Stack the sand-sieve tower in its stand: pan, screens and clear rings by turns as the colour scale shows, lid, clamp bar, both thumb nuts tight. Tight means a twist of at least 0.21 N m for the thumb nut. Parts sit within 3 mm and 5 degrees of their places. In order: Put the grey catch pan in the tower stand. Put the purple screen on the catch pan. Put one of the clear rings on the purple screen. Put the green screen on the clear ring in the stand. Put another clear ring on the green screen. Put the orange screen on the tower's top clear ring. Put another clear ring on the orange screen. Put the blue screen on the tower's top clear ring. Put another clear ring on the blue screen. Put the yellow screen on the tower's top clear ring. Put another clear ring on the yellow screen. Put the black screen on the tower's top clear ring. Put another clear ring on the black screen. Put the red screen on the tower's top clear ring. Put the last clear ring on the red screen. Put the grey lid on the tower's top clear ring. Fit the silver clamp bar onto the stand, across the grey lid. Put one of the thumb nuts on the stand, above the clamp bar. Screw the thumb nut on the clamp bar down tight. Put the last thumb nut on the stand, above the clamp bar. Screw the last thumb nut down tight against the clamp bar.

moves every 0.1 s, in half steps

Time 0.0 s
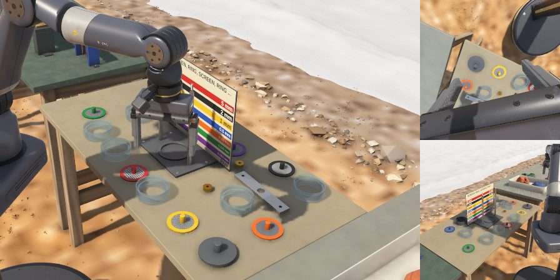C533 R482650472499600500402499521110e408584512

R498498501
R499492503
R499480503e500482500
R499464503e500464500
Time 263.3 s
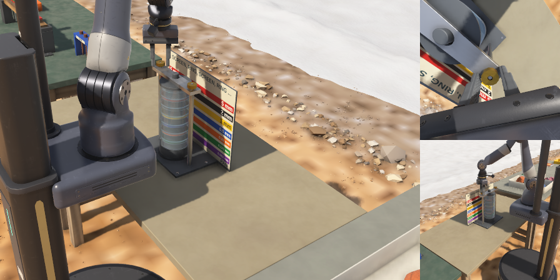C533 R467670628500600500402500480036e448559563

R501498497500390500500
R501498497502390499500
R501500497502390499500
R501500497499390498500
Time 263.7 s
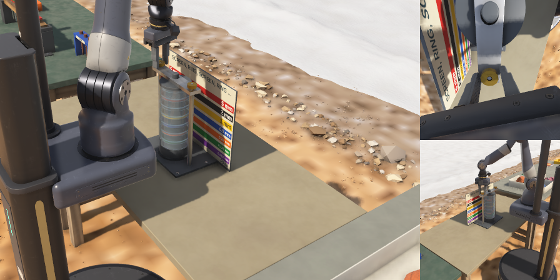C533 R467670627500600500448500414036e448559563

R501498497499392498500
R499498498502392499500
R501498497502392499500
R502500499499392498500
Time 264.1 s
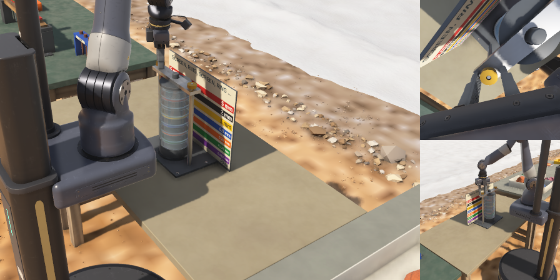C533 R467670627500600500527500404036e448559563

R502500499499390498500
R499500498500390500500
R501498497500400500484
R501498497
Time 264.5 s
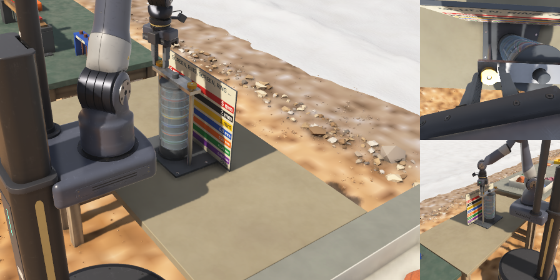C533 R467670628500600500585500447030e448559563

R501498497500504500500
R502498496501558502500
R502498496501594502500
R502498496500608500500
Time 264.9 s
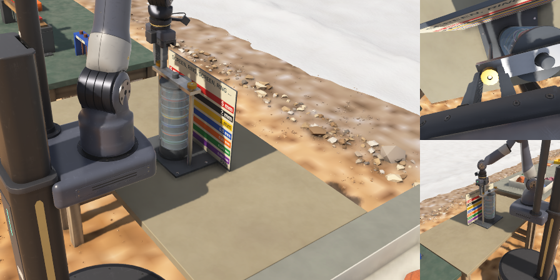C533 R467670628500600500552500414029e448559563

R501498495500612500500
R501498495500612500500
R501498495498612501500
R501498495498612501500
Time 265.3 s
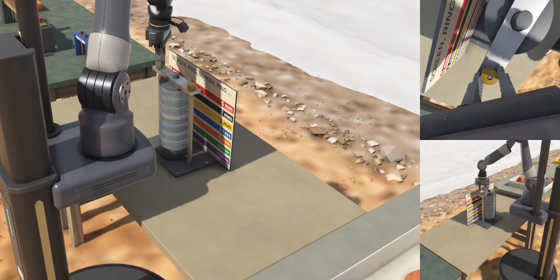C533 R467670628500600500473500404029e448559563

R501498495500614500500
R501498495500612500500
R501498495501612502500
R501498495499612503500
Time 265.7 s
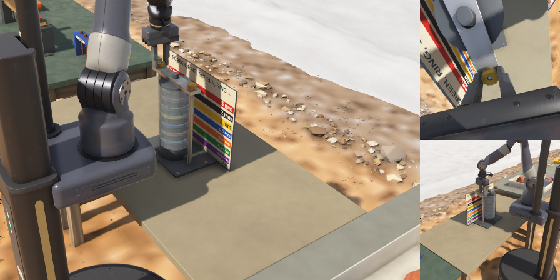C533 R467670628500600500411500455028e448559563

R501498497498612501500
R501498497500612500490
R502498499500612500500
R502498499500610500500
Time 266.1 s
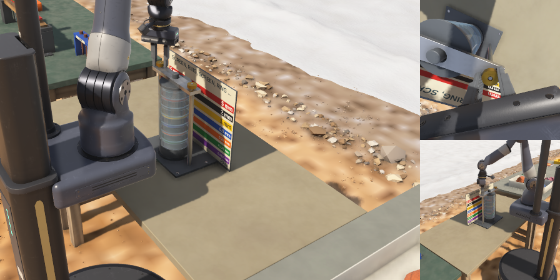C533 R467670628500600500407500536027e448559563

R502498499501610502500
R503498498501610502500
R503498498501612502500
R503498498500610500500
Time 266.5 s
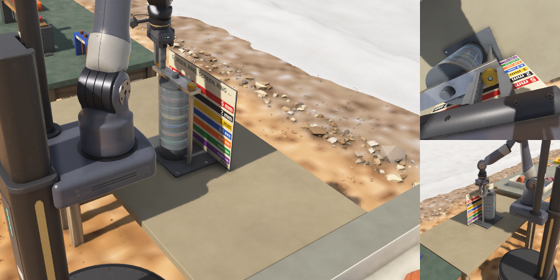C533 R466670628500600500463500593027e448559564

R505498497500610500500
R504498495500610500500
R504498495500610500500
R504498495500610500500
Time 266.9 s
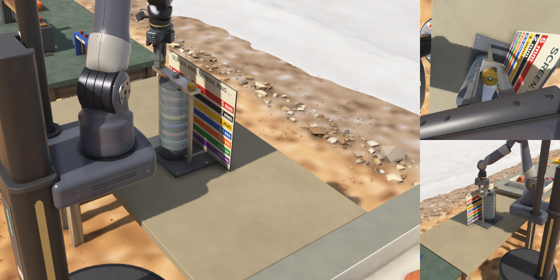C533 R466670628500600500543500590027e448559564

R504498495500610500500
R503498493500612500500
R503498493500610500500
R503496493498610501500
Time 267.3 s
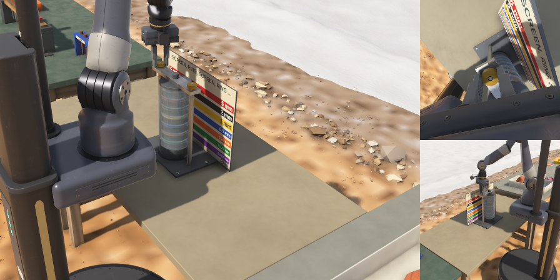C533 R467670628500600501596500529027e448559563

R502496492498602501500
R502496492500564500500
hold
hold
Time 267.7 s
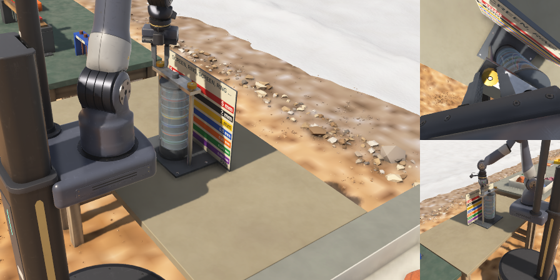C533 R467670628500600501600500490027e448559563

R502496492498500501500
hold
R501498497500500500500
hold
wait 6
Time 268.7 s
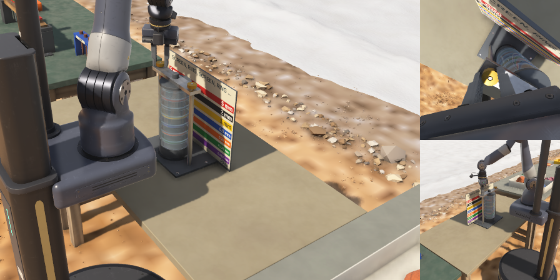C533 R467670628500600501600500490027e448559564

R501498497500498500510
R500498496500488500509
R500498493498472501500
R500498493499438498500
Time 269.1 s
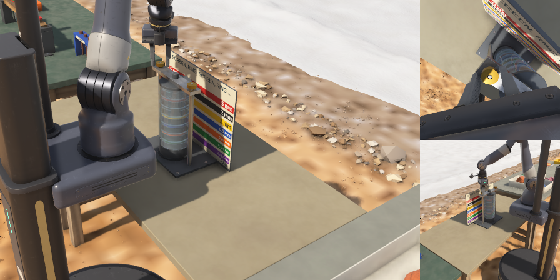C533 R467670628500600500600500506036e448559563

R501498497499408498500
R501498497500392500500
R502500499500390500500
R501498497500390500500
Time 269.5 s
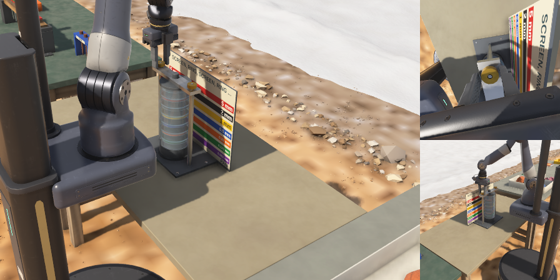C533 R467670628500600500565500576036e448559563

R499498498500392500500
R501498497500390500500
R501500497502390499500
R501500497502390499500
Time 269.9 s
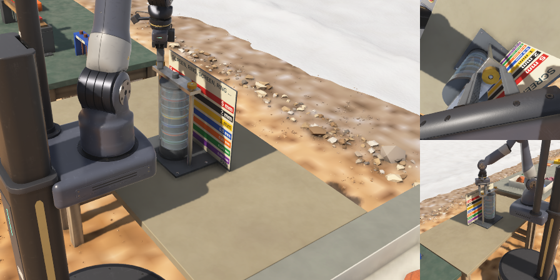C533 R467670627500600500488500599036e448559563

R501498497499392498500
R500498500499392498500
R500500500500390500500
R501500497500390500500
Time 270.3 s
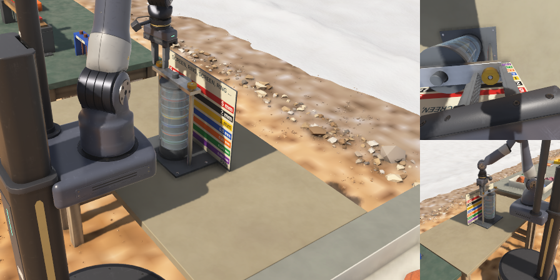C533 R467670628500600500419500559036e448559563

R501498497500390500500
R501498497500390500500
R501500497502390499500
R501500497501388497500
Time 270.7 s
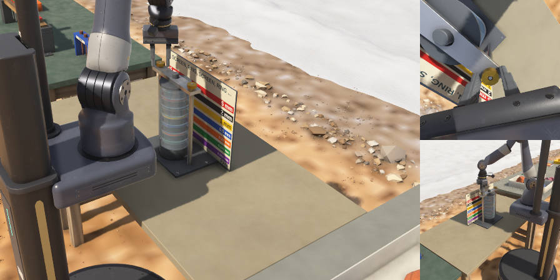C533 R467670627500600500402500481036e448559563

R501498497499388498500
R500498500500390500500
R502500499500392500500
R501500497501392497500
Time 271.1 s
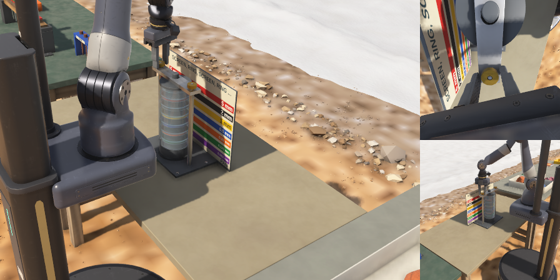C533 R467670628500600500448500415036e448559563

R501498497501390497500
R499498498500388500500
R501498497500390500500
R501500497500390500500
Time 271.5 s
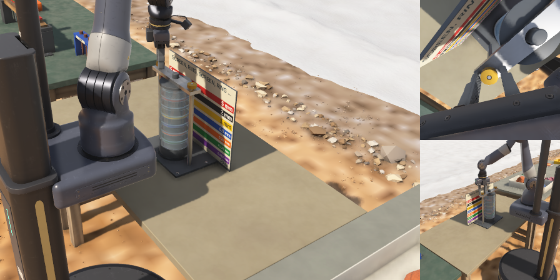C533 R467670628500600500528500404036e448559563

R501500497500390500500
R500498500500390500500
R501498497502400499484
hold
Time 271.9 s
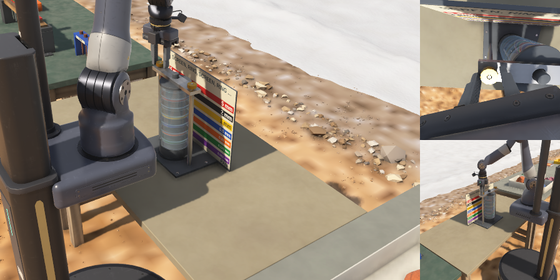C533 R467670628500600500586500448032e448559563

R501500497500504500500
R503498498500558500500
R503498498500594500500
R503498498500608500500
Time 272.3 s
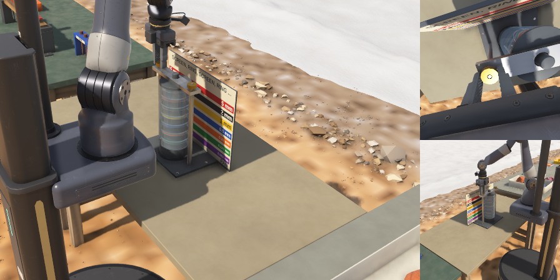C533 R467670628500600500552500415029e448559563

R502498496500612500500
R502498496500612500500
R502498496500612500500
R502498496501610502500
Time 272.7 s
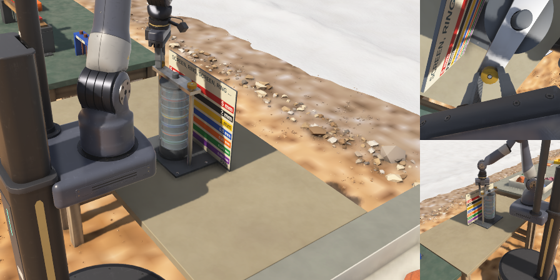C533 R467670628500600500473500404029e448559563

R504498495501612502500
R504498495500612500500
R503498493498614501500
R503498493498612501500
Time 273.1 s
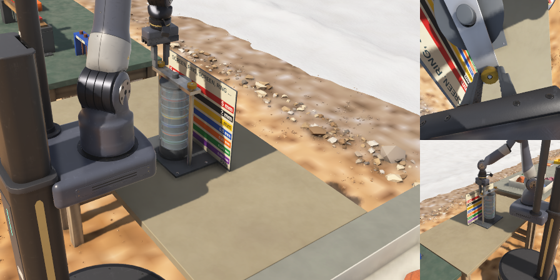C533 R467670628500600501411500455029e448559563

R501498495498612501500
R501498495498612501500
R501498495498612501500
R501498495501612502500
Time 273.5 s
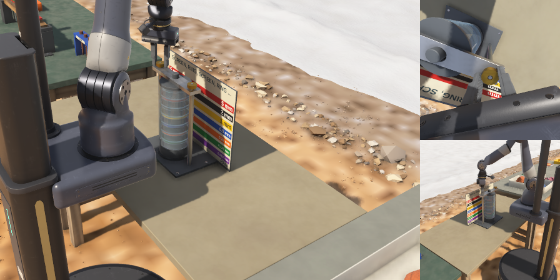C533 R467670628500600500406500535029e448559563

R501498497500610500500
R501498497500610500500
R503498498501612502490
R503498498501612502500
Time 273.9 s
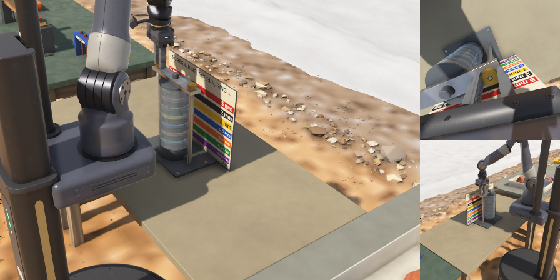C533 R467670628500600500462500592028e448559563

R502498496501612502500
R502498496500612500500
R504498495500612500500
R504498495500610500500
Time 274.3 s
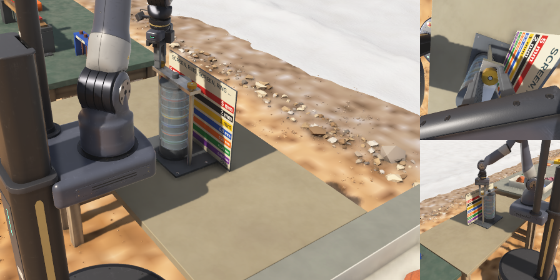C533 R467670628500600500542500591027e448559563

R504498495501610502500
R503496493501612502500
R503496493498614501500
R503496493498612501500
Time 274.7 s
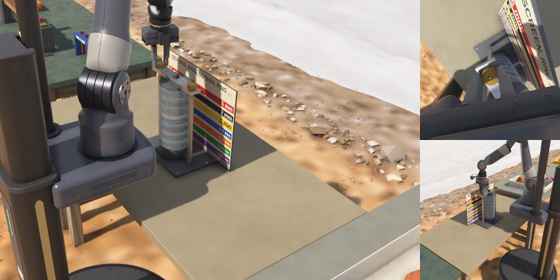C533 R467670628500600501595500531027e448559563

R502496492498604501500
R502496492498566501500
R500496493498524501500
hold
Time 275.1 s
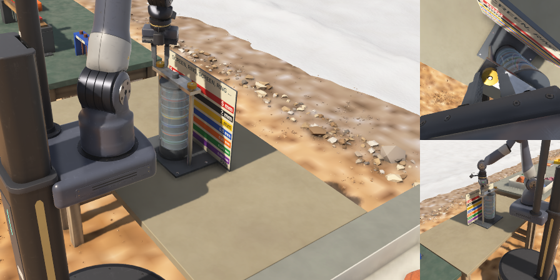C533 R467670628500600501600500492027e448559563

hold
R501498497500500500500
hold
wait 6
R501498497500498500510
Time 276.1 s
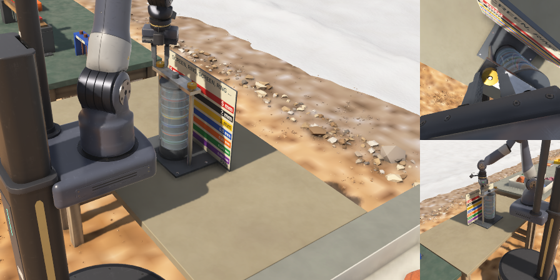C533 R467670628500600501600500492027e448559564

R500498496500490500509
R500498493500474500500
R501498495499440498500
R501498497499408498500
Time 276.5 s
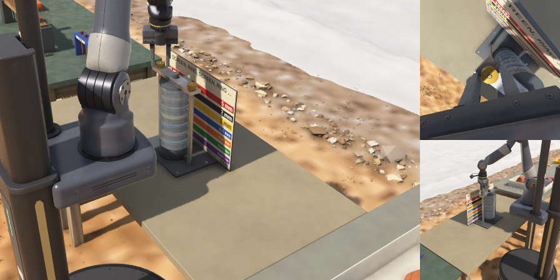C533 R467670628500600500599500516036e448559563

R499498498500394500500
R501498497500390500500
R501498497500388500500
R501500497499390498500
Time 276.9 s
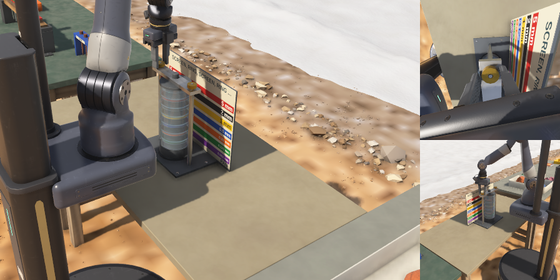C533 R467670628500600500556500583036e448559563

R502500499499392498500
R501500497500390500500
R501498497500390500500
R501498497500392500500
